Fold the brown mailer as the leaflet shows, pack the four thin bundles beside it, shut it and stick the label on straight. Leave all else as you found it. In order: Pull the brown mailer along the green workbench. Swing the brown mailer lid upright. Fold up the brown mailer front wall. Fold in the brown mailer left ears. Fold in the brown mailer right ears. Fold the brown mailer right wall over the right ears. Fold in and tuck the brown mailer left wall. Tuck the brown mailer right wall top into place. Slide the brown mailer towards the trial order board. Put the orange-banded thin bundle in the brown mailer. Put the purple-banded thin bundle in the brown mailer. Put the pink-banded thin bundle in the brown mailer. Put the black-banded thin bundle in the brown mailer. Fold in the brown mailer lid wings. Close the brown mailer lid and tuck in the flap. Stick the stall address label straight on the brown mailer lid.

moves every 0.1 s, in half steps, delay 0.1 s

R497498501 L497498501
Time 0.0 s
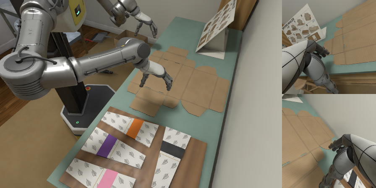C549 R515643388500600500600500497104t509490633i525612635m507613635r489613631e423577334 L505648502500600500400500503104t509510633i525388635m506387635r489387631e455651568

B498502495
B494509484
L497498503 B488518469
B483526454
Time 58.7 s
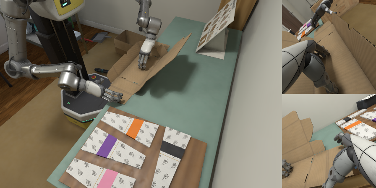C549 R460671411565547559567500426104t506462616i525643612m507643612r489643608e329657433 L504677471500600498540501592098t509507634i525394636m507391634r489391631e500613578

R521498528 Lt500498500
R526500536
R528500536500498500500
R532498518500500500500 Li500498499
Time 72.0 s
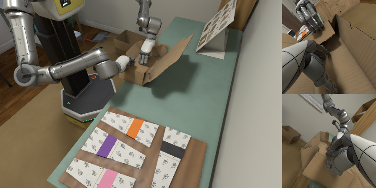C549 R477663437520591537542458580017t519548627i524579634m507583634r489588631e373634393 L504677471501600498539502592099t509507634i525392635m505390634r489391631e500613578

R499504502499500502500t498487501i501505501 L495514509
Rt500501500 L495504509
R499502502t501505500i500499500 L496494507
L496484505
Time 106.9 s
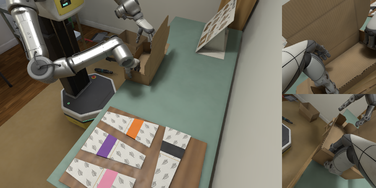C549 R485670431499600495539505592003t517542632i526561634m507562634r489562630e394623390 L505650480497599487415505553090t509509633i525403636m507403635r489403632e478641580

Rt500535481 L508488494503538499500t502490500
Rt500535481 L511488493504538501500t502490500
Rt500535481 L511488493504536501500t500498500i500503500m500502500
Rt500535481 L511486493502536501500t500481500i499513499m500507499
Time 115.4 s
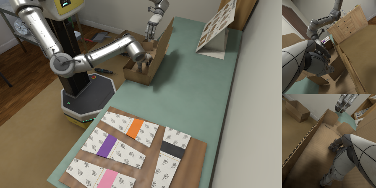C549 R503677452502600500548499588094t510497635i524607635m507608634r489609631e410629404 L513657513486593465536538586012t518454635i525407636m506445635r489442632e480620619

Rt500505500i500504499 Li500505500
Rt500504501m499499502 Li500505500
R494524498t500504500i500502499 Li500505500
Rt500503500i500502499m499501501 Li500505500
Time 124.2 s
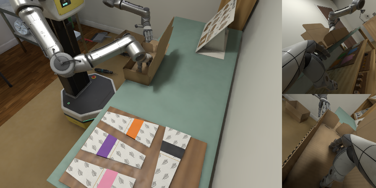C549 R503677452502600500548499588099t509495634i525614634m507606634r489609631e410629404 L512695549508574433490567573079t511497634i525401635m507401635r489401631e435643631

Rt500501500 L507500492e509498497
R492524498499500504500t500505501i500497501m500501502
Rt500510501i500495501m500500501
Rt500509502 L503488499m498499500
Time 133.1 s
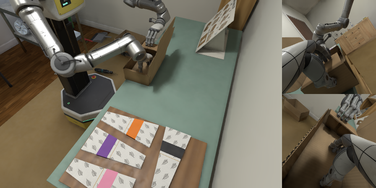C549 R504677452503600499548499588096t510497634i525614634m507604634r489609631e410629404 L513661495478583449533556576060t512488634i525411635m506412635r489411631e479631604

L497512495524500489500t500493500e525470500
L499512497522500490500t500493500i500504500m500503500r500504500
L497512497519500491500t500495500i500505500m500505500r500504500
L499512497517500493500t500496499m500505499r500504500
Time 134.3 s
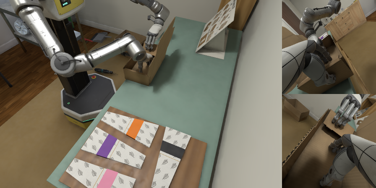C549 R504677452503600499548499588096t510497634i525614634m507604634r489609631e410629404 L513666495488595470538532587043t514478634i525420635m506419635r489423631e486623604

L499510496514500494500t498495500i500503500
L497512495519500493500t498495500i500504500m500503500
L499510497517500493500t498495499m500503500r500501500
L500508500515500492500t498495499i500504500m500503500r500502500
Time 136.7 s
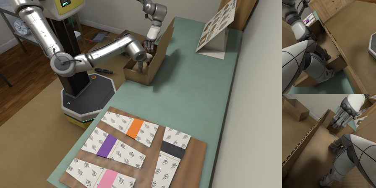C549 R504677452503600499548499588096t510497634i525614634m507604634r489609631e410629404 L514669497502600505540495592015t516464633i524433635m507433635r489431630e493617597

L500500500483500507500t501482494i499510497
L501500503479500508500t501482494m499505498r500502500
L501500503478500510500t501481493i499510496m499505498
L500500500478500510500t501480493i499511496m500505498
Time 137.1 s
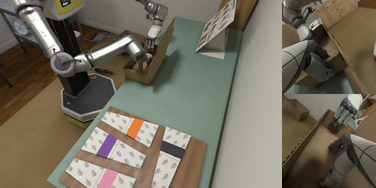C549 R504677452503600499548499588096t510497634i525614634m507604634r489609631e410629404 L514669498497600492540509591011t517462632i524435634m506434634r489433631e491619601

L498500499478500510500t500481493i499511496m500506498r500502500
L500502500478500510500t500480492i499511496
L499502497481500509500t500479492i499510497m500504499r500502499
L497502497488500505500t500478491i499511496m500505499r500503499
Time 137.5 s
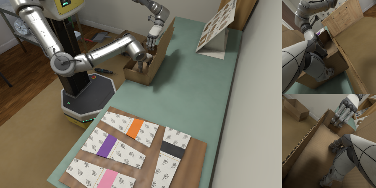C549 R504677452503600499548499588096t510497634i525614634m507604634r489609631e410629404 L515670498490597476538526589006t517459632i524438634m506437633r489435631e487622604

Lt500478491i498511496
Lt500477490i498512495m500505498
L496500492t500476489
Lt500475489i498513495
Lt500474488m499506497
L496500492502500501500t500473487i498514494r500502499
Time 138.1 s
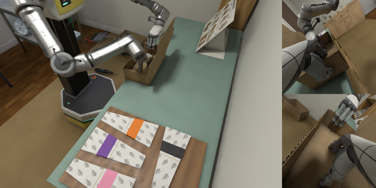C549 R504677452503600499548499588096t510497634i525614634m507604634r489609631e410629404 L515669498489596473538529588004t517459632i524439634m507438634r489436630e486623605

L494500492509500497500t500472487r500503499
L495500490517500493500t500471486i498515493
L493500487521500492500t500470485m500507497
L493500487521500492500t501469484i498515493
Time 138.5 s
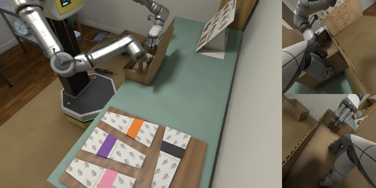C549 R504677452503600499548499588096t510497634i525614634m507604634r489609631e410629404 L514669498492598482539520590004t517459632i524439634m506438634r489437630e488622604

L495500488522500490500t501468484i498515493
L495500490522500490500t501467483
L495500490521500492500t501466482i497515493r500502500
L495502490519500491500t501466482
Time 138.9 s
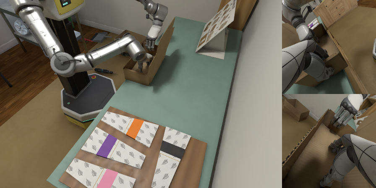C549 R504677452503600499548499588096t510496634i525614634m507604634r489609631e410629404 L514669498499600498540502592004t517459632i524440633m506439633r489438630e492618600

L496508492t501466482
L496512492504500499500t501465482r500502500
L497514495t501465481m500505498
L497512495t500465481
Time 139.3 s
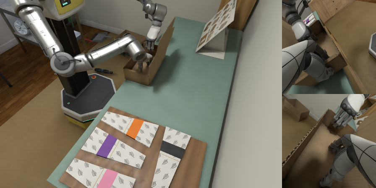C549 R504677452503600499548499588096t510496634i525614634m507604634r489609631e410628404 L514670498502600505540495592003t517460633i523441633m506440633r489439630e493617597

Lt500465481r500503499
Lt500465482m499504499
R494516494501502503500t500507500i500498500m500494501r500493500 Lt500465482
R492492491503508505500t501522500i500490502m500490501 Lt500465481
R490464491503518505500t502539498i499481504m499485501 Lt504465482i499516493m500506497
R492444491503526503500t503546493i499475505m500483499r500497500 Lt504466482
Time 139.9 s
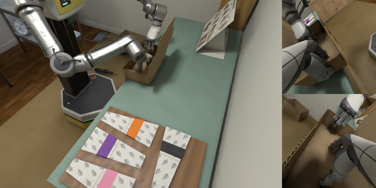C549 R503676451502600499550500586086t511503635i524611635m507600635r489604631e409629404 L514670497502600505540495592003t517460632i523440633m506440633r488440630e494617597

R490444491505530504500t503538488i499472499m500485498r500494500 Lt504466482
R492454491505530504500t496476501i501500498m500504501r500492500 Lt504466482
R495474494503518503500 Lt504466482
Ri501512498 Lt504466482
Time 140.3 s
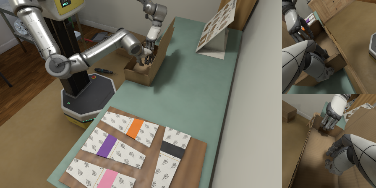C549 R502665450499600502568499574023t518543629i523582637m507584634r489597631e406628400 L514670497502600505540495592003t517460632i524440633m506440633r488440630e494617597

R498500499500500500500 Lt504466482
L496512501t504466482
R498498499 L498498499500500500500t504466482
Lt504466482
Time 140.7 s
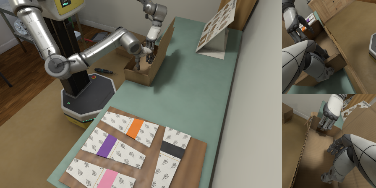C549 R502664449499600503570499572069t512508634i524594635m506593636r489594631e405628400 L514670497502600505540495592003t517459632i524440633m506440633r488440630e494617597

Lt504466482i497517492r500504499
Lt504466482
L497500501t504466482
Lt504466482
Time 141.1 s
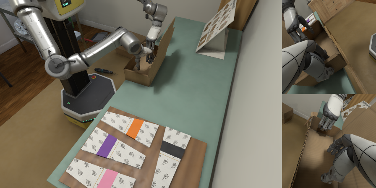C549 R502664449499600503569499572069t512508634i524594635m506593636r489594631e405628400 L514670497502600504540495592004t517459632i522440633m506439633r488439631e494617597

Lt504466482
Lt504466482
Lt504466482
Lt504466482
Lt504466482r501505498
R498498499500502500500 Lt504466482
R498488499500508500500 L497508501t504466482
R496476499500514500500 L495514503503498499500t504466482
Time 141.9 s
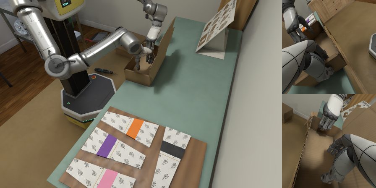C549 R502664449499600503570499572069t512508634i524594635m506593636r489594631e405628400 L514670497502600504540495592003t517459632i522440633m506439633r489440630e494617597

R495466496502524501500 Lt504466482r500504499
R496460492503530503500 Lt504466482
R496458492503532503500 Lt504466482
R497460497503530503500 Lt504466482
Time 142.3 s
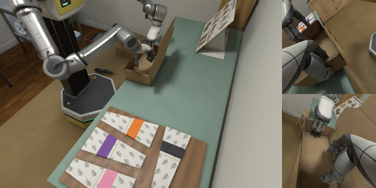C549 R501657448498600505581499559069t512508634i524594635m506593636r489594631e404628400 L514670497503600505539494592003t517459632i522440633m506440633r489440630e494617597

R503466505503522503500 Lt504466482
R509472511501510503500 Lt504466482r500505498
R516482522499494502500 Lt504466482
R523492533498480499500 Lt504466482
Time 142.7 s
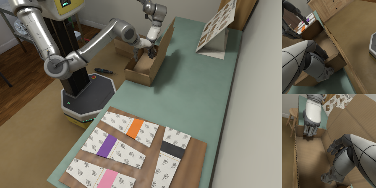C549 R502649449497600507589499545069t512508634i524594635m506593636r489594631e405628400 L514670497503600505539494592003t517459632i522440633m506439633r489440630e494617597

R527500540497470497500 Lt504466482
R530502543497466497500 Lt504466482
R532502544497466497500 Lt504466482
R532502544497466495500 Lt504466482
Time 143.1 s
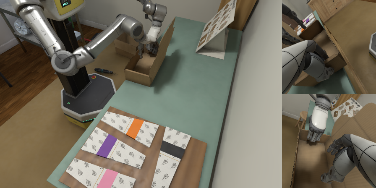C549 R508649457497600504579500562069t512508634i524594635m506593636r489594631e415624404 L514670497503600505539494592003t517459632i522440633m506440633r489440630e494617597

R532502546499464496500 Lt504466482
R532502546499464497500 Lt504466482m500506498
R533504548497468497500 Lt504466482
R534506553497472497500 Lt504466482
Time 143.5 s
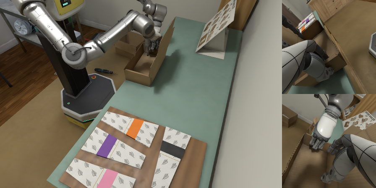C549 R516650467498600502559500581069t512508634i524594635m506593636r489594631e426618410 L514670497503600505539494592003t517459632i522440633m506440633r489440630e494617597

R534512559499478497500 Lt504466482
R531516562499484497500 Lt504466482
R519510540 Lt503466482
R504502514 Lt503466482
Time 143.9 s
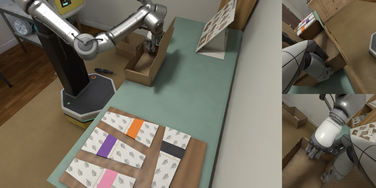C549 R524653479499600500544500590069t512508634i524594635m506593636r489594631e436614421 L514670497503600505539495592003t517459632i522440633m506439633r489440630e494617597

R498498499 Lt503467482
Lt503466482
Lt503466482
Lt503466482
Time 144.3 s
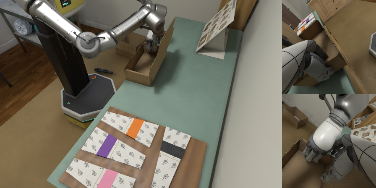C549 R524653481500600500543500590069t512508634i524594635m506593636r489594631e437614422 L514670497502600505539495592003t517459632i522440633m506439633r489440630e494617597

R497498497 Lt503467482
Lt503467482
Lt503467482
Lt503467482
Lt503467483
Lt503467483
R497504497 Lt503467483
